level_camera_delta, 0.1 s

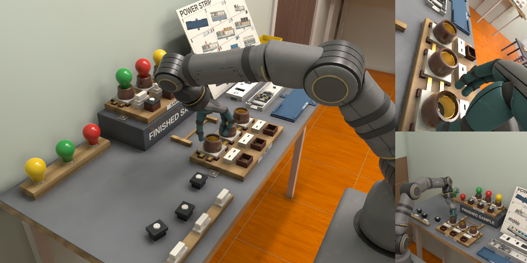R 38 504 767, 0 100 0, 89 0 46, 50, tips 12 8 105, 20 71 106, 5 71 105. Base. Camera 578, 0 54 84, 100 0 0

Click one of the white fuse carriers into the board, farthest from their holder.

R493481470500477500479t500511500i500488500m500488500 B500500500
